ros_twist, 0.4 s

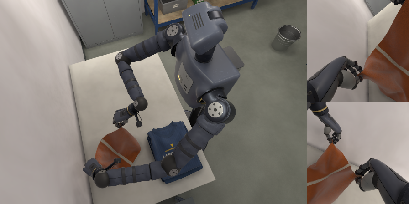R 499 18 1094, 19 8 -98, 96 -20 17, 0, tips 13 47 121, 23 55 125, 4 56 124, -12 50 122, -28 53 109. L 697 186 1054, 17 0 -99, -44 89 -8, 1, tips 20 -43 122, 28 -59 126, 4 -59 125, -12 -52 122, -28 -55 109. Base. Camera 407 415 2113, -12 -42 -90, -94 35 -4

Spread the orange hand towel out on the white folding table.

right_twist: {linear: {x: -0.009, y: -0.124, z: 0.068}, angular: {x: -0.07, y: -0.03, z: 0.04}}
right_gripper: {position: 0.000}
right_thumb: {thumb_x: 0.000, thumb_y: 0.000, thumb_z: 0.000}
right_index: {index_x: 0.000, index_y: 0.000, index_z: 0.000}
right_middle: {middle_x: 0.000, middle_y: 0.000, middle_z: 0.000}
right_ring: {ring_x: 0.000, ring_y: 0.000, ring_z: 0.000}
right_little: {little_x: 0.000, little_y: 0.000, little_z: 0.000}
left_twist: {linear: {x: -0.053, y: -0.031, z: 0.105}, angular: {x: -0.09, y: 0.01, z: 0.19}}
left_gripper: {position: 0.000}
left_thumb: {thumb_x: 0.000, thumb_y: 0.000, thumb_z: 0.000}
left_index: {index_x: 0.000, index_y: 0.000, index_z: 0.000}
left_middle: {middle_x: 0.000, middle_y: 0.000, middle_z: 0.000}
left_ring: {ring_x: 0.000, ring_y: 0.000, ring_z: 0.000}
left_little: {little_x: 0.000, little_y: 0.000, little_z: 0.000}
cmd_vel: {linear: {x: 0.000, y: 0.000}, angular: {z: 0.000}}
